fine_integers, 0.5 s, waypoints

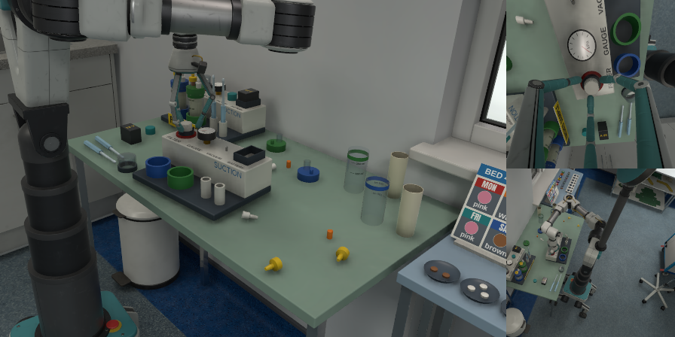R 359 -16 924, -1 0 -100, -87 50 1, 43, tips 0 -28 199, 24 14 199, -24 14 199. Base. Camera -241 -1096 1394, 55 72 -44, 80 -59 3
35928,-1630,92373,15651,-27139,-21,4253,0,-2752,19899,2385,1377,19888,-2433,1371,19916,0,0,0

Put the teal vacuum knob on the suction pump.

36715,7959,93573,17810,-25837,-44,4796,0,-3041,19899,2682,1575,19888,-2532,1465,19914,-3,64,1
